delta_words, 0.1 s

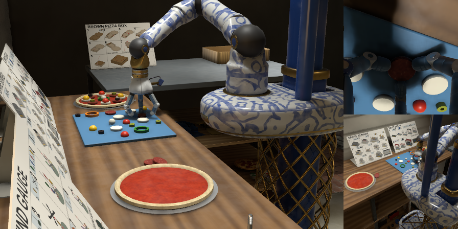R -116 445 1552, 1 100 0, 12 0 -99, 35, tips 0 -24 133, 23 13 133, -23 13 133. Base. Camera 459, 0 27 96, 100 1 0

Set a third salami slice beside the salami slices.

R up 13 close 15t500505498i494497497m506497497
